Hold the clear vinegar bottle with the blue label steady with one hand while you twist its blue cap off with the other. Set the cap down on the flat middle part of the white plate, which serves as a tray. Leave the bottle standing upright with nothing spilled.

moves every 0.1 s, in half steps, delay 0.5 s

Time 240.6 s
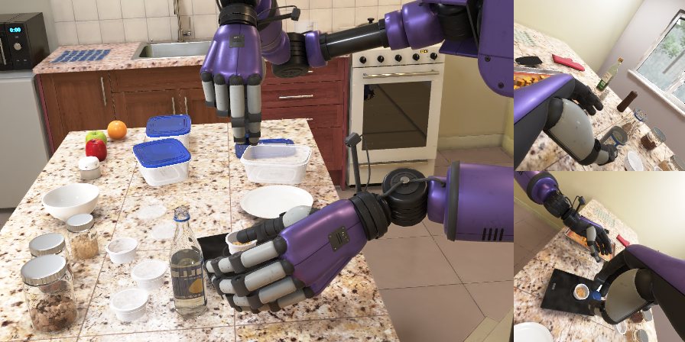C524 R490617564497600498494498400020t526559716i541605718m511605719r483575598l461574589e522602697 L482646481415538536539500592100t526482717i537355720m507355719r478354713l452351691e677615464

R520570559
R518572555e519472537
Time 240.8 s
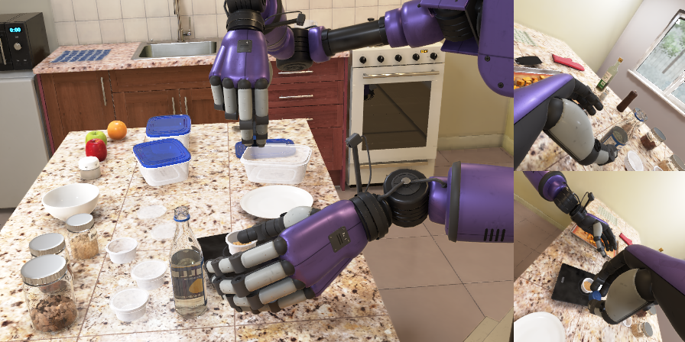C524 R493623573498600498494498400020t526559716i541605718m511605719r483575598l461574589e526601710 L482646480415538537540500592100t526482717i537355720m507355719r478354713l452351691e678614463

R517574553
R516576552
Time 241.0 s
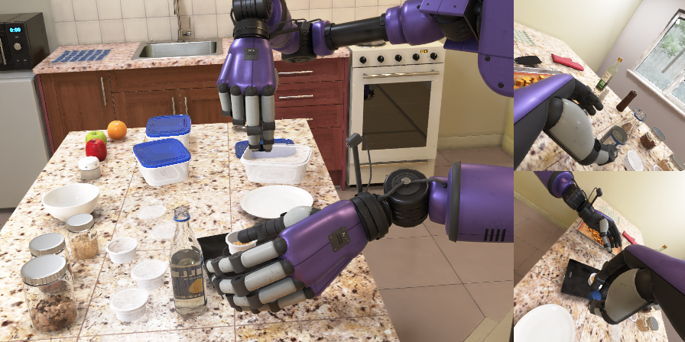C524 R497629580498600499494499400020t526559716i541605718m511605719r483575598l461574589e531598721 L482646481415538537540500592100t526482717i537355720m507355719r478354713l452351691e678614463

R518582548
R515582542500500500500
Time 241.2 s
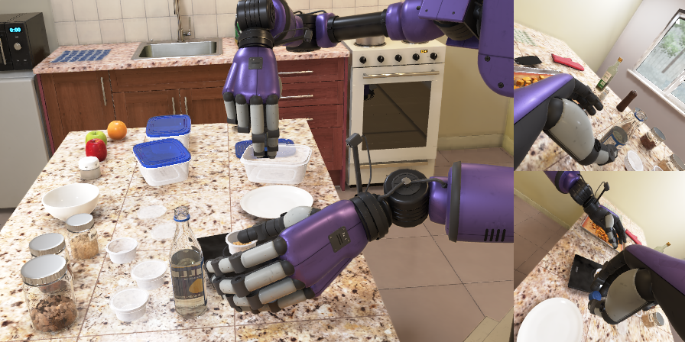C524 R499636586499600499494499400020t526559716i541605718m511605719r483575598l461574589e535592731 L482646480415538537540500592100t526482717i537355720m507355719r478354713l452351691e678614463

R511580532
R509572524
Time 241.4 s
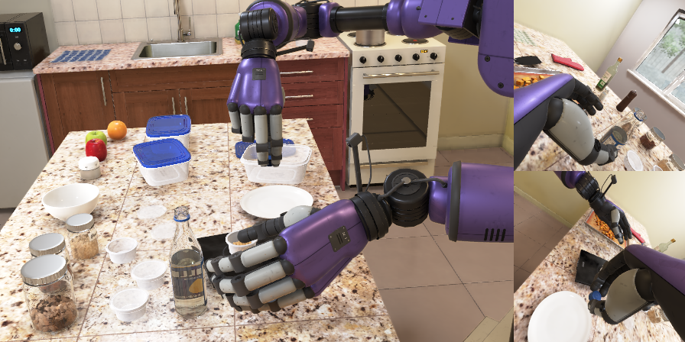C524 R501644591499600500494500400020t526559716i541605718m511605719r483575598l461574589e539584739 L482646481415538537540500592100t526482717i537355720m507355719r478354713l452351691e678614463

R508560517
R505544510
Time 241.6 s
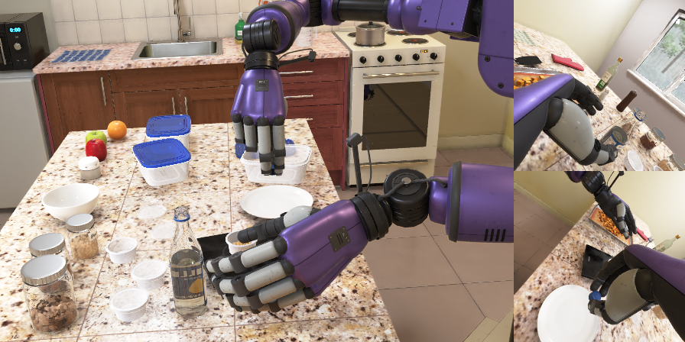C524 R503653595500600500494500400020t526559716i541605718m511605719r483575598l461574589e542574744 L482646480415538537540500592100t526482717i537355720m507355719r478354713l452351691e678614463

R503528507
R502516504499500502500
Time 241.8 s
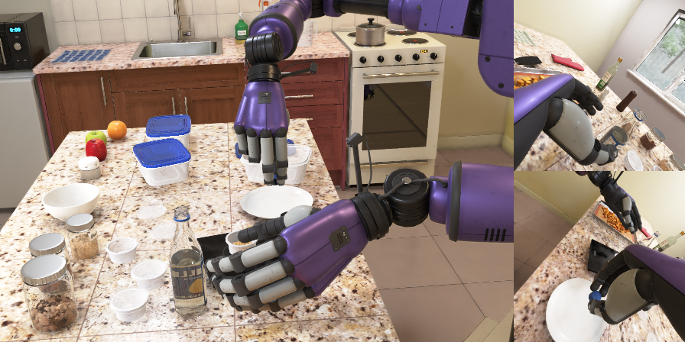C524 R504662599500600501495501400020t526559716i541605718m511605718r483575598l461574589e544566746 L482646480415538537540500592100t526482717i537355720m507355719r478354713l452351691e678614463

hold
R503500507
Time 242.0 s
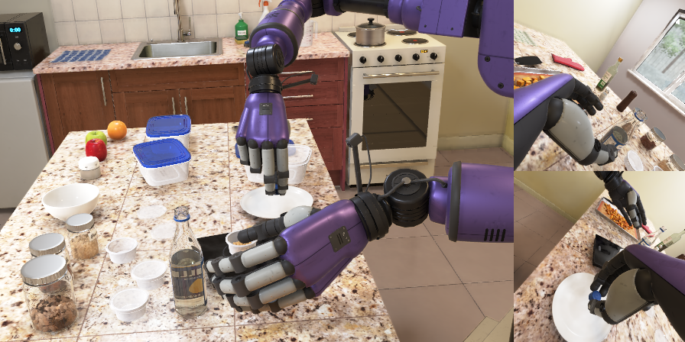C524 R505670600500600500494501400020t526559716i541605718m511605719r483575598l461574589e544565746 L482646480415538537540500592100t526482717i537355720m507355719r478354713l452351691e678614463

hold
hold
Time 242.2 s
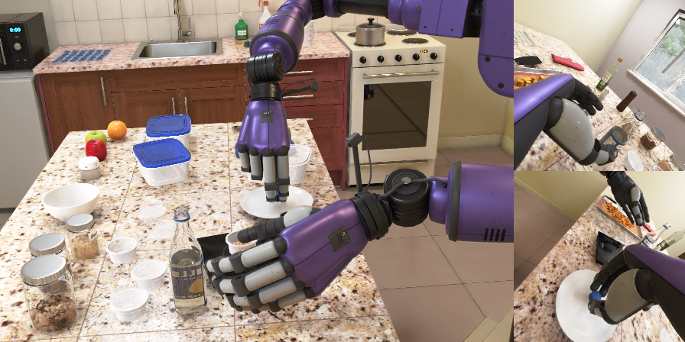C524 R505674601500600500494500400020t526559716i541605718m511605719r483575598l461574589e544566746 L482646480415538537540500592100t526482717i537355720m507355719r478354713l452351691e678614463

hold
hold
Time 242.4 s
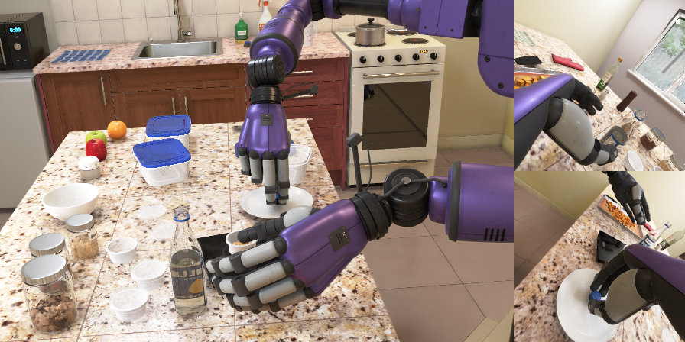C524 R505676601500600500494500400020t526559716i541605718m511605719r483575598l461574589e543568746 L482646480415538537540500592100t526482717i537355720m507355719r478354713l452351691e678614463

R503496507
L502500501
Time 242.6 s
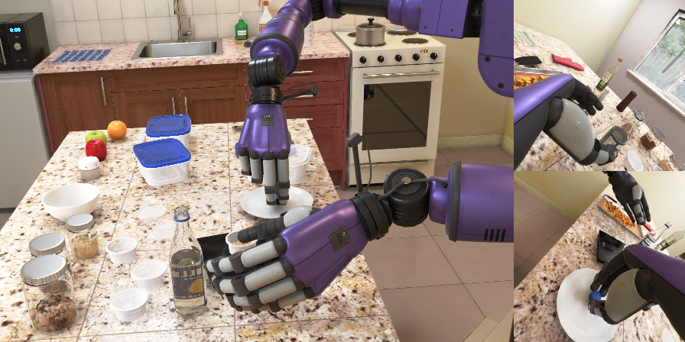C524 R505676601500600500494500400020t526559716i541605718m511605719r483575598l461574589e544567746 L482646480415538537540500592100t526482717i537355720m507355719r478354713l452351691e678614463

hold
hold
hold
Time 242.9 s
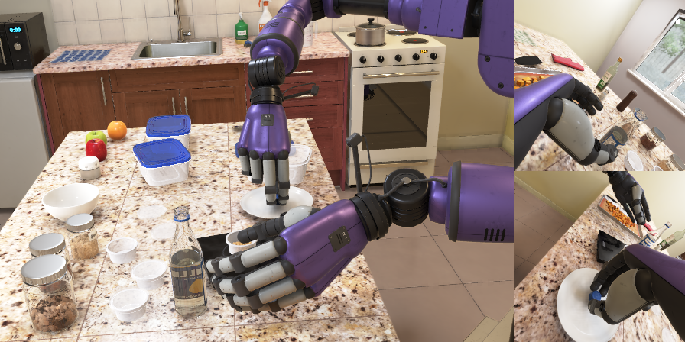C524 R505676601500600500494500400020t526559716i541605718m511605719r483575598l461574589e544567746 L482646480415538537540500592100t526482717i537355720m507355719r478354713l452351691e678614463

hold
R504500505
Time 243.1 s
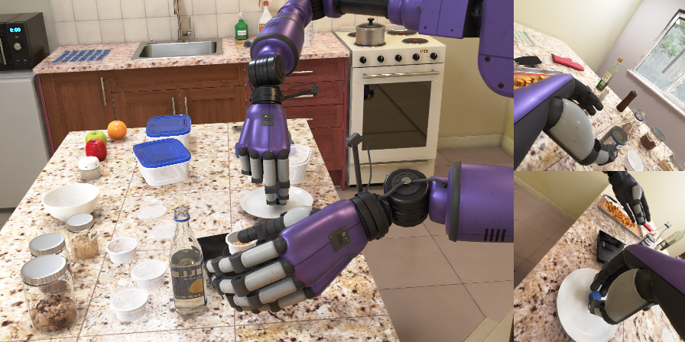C524 R505676601500600500494500400020t526559716i541605718m511605719r483575598l461574589e544567746 L482646480415538537540500592100t526482717i537355720m507355719r478354713l452351691e678614463

R504504505
R501508505
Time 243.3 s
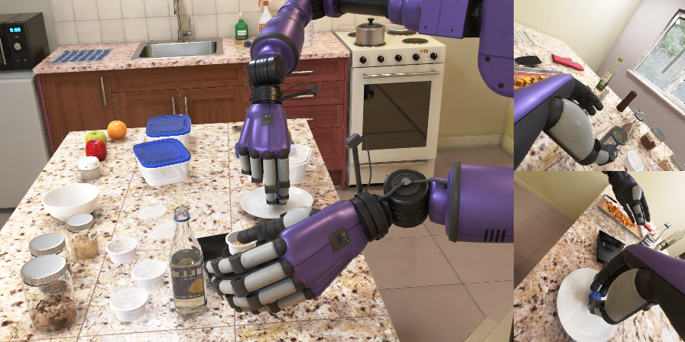C524 R505676601500600500494500400020t526559716i541605718m511605719r483575598l461574589e544566746 L482646480415538537540500592100t526482717i537355720m507355719r478354713l452351691e678614463

R501508505
R501506505
R502506504
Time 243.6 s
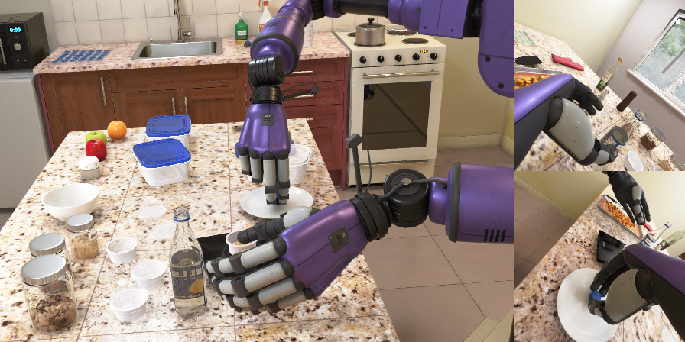C524 R505676601500600500494500400020t526559716i541605718m511605719r483575598l461574589e544567746 L482646480415538537540500592100t526482717i537355720m507355719r478354713l452351691e678614463

R502504504
R503504507
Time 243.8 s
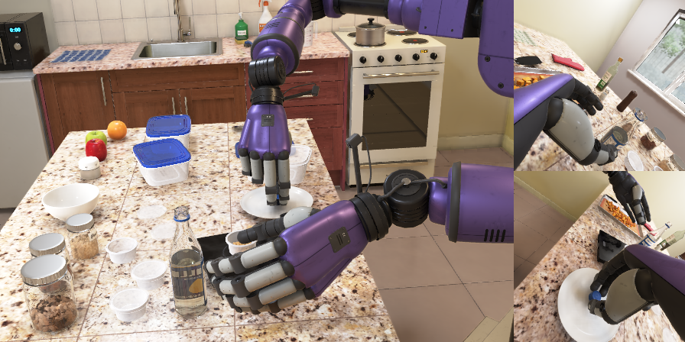C524 R505676601500600500494500400020t526559716i541605718m511605719r483575598l461574589e544567746 L482646480415538537540500592100t526482717i537355720m507355719r478354713l452351691e678614463

R501504505
R504506505
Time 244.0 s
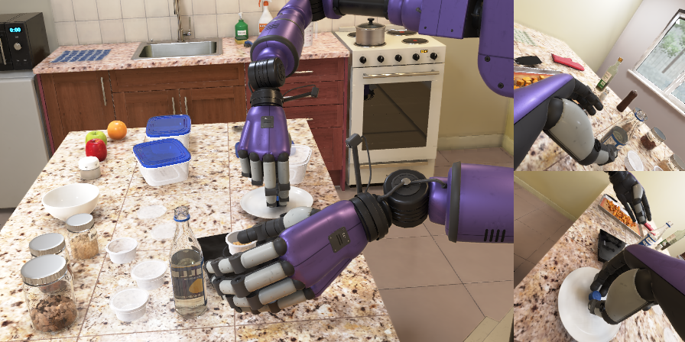C524 R505678601500600500494500400020t526559716i541605718m511605719r483575598l461574589e543568746 L482646480415538537540500592100t526482717i537355720m507355719r478354713l452351691e678614463

R502498504 L503496502
hold
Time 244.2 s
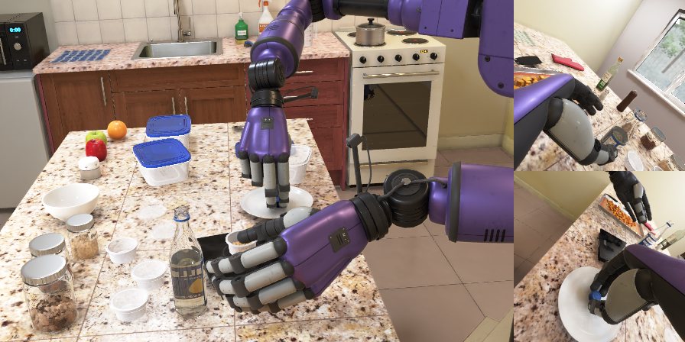C524 R505678601500600500494500400020t526559716i541605718m511605719r483575598l461574589e543569745 L482646480415538537540500592100t526482717i537355720m507355719r478354713l452351691e678614463

hold
R503498507 L503498502
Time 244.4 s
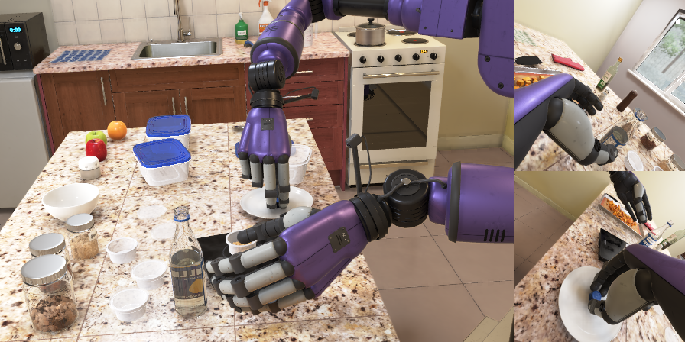C524 R505679601500600500494500400020t526559716i541605718m511605718r483575598l461574589e543569745 L482646480415538537540500592100t526482717i537355720m507355719r478354713l452351691e678614463

hold
hold
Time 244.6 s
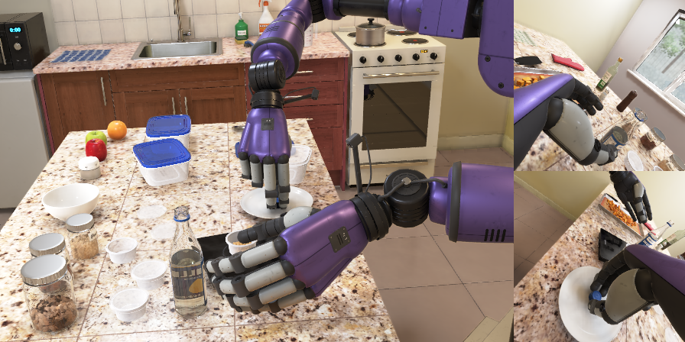C524 R505679601500600500494500400020t526559716i541605718m511605718r483575598l461574589e543569745 L482646480415538537540500592100t526482717i537355720m507355719r478354713l452351691e678614463

Rt501521494i498490497m500488495
Rt500509498i499496499m500495498
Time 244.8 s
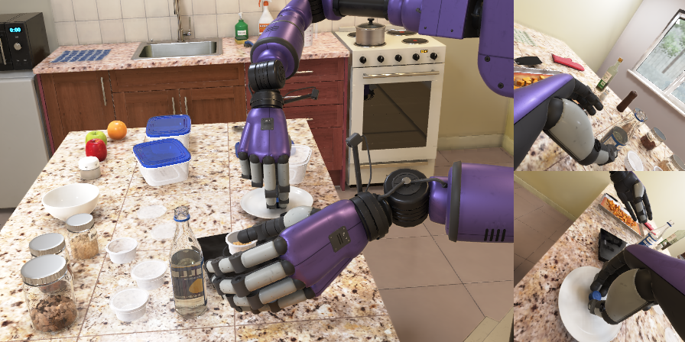C524 R505679601500600500494500400020t526559716i541605718m511605718r483575598l461574589e543569745 L482646480415538537540500592100t526482717i537355720m507355719r478354713l452351691e678614463

Rt500499500i500501500m500501500l500500501
R502498504500498500500t500499500i500502500m500502500l500500501
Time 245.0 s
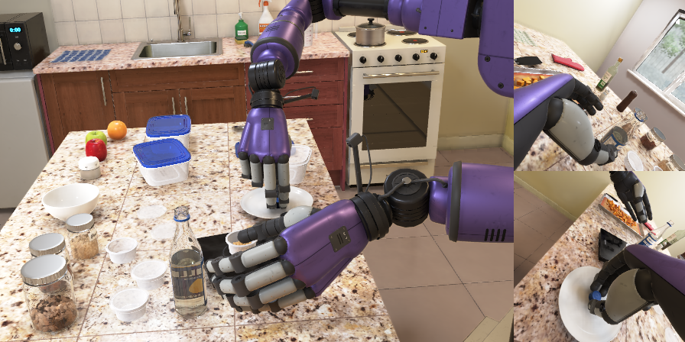C524 R505679601500600500494500400020t526559716i541605718m511605718r483575598l461574589e543569745 L482646480415538537540500592100t526482717i537355720m507355719r478354713l452351691e678614463

Rt500498500i500503500m500503500l501500500
R501496505t500497500i500504500m500503500l501500500
R501488505t500490500i500510500m500510500r500497504l501497504
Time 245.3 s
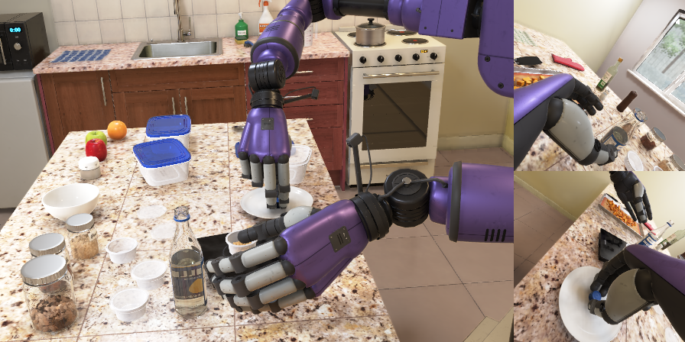C524 R505679601500600500494500400020t526558716i541605718m511605718r483575598l461574589e543569745 L482646480415538537540500592100t526482717i537355720m507355719r478354713l452351691e678614463

R504476505r500495507l500498506
R502458504t500494501r500497511l501498507
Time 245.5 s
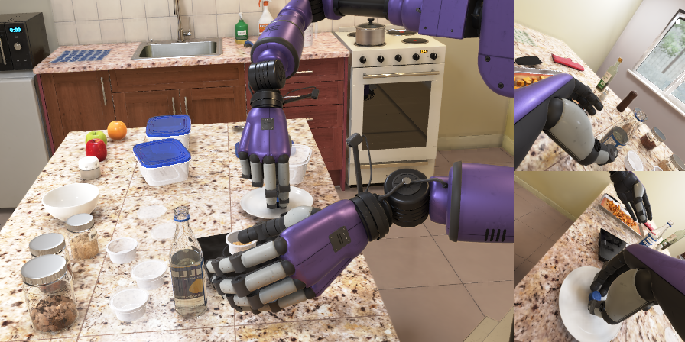C524 R505678601500600500494500400023t526557717i541606719m511606719r483575598l461574589e543569745 L482646480415538537540500592100t526482717i537355720m507355719r478354713l452351691e678614463

R501444505i500502501r500500507l501499504
R501434505r500500504l502496506
